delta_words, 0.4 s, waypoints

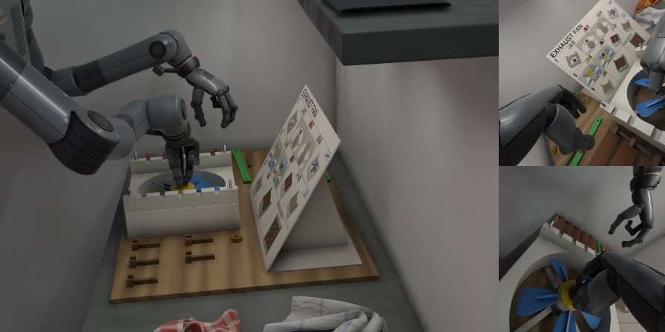R -193 639 1619, 0 100 1, 18 -1 98, 22, tips 16 26 123, 25 65 125, 6 65 124, -14 42 56. L -121 566 1803, 3 100 1, -95 3 32, 43, tips 17 -17 124, 26 -77 125, 6 -77 124, -13 -40 67. Base. Camera 741, -2 36 93, 100 5 0

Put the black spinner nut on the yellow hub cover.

R left 1 up 12 near 1 tipnear 1 tipleft 1 close 14t501509498i500495499m500497499r500500500 L right 0 open 1t499500500i500500500m500500500r500500500 B500500500
